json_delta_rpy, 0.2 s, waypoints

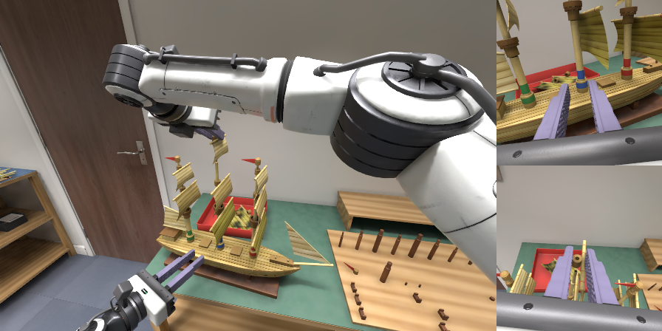R 661 0 498, 78 -37 -51, -43 -90 0, 20. L 587 83 141, 74 -67 -9, -67 -74 0, 30. Base. Camera 161 -14 624, 91 -14 -40, -15 -99 0

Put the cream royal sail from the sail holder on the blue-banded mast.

{"right": {"position": {"x": 0.2, "y": -0.5, "z": -0.7}, "rotation": {"roll": -0.1, "pitch": 0.0, "yaw": 0.0}, "grip": 0.00}, "left": {"position": {"x": 0.0, "y": -0.1, "z": 0.1}}, "base": {"forward": 0.2, "left": 0.1, "turn_left": 0.0}}
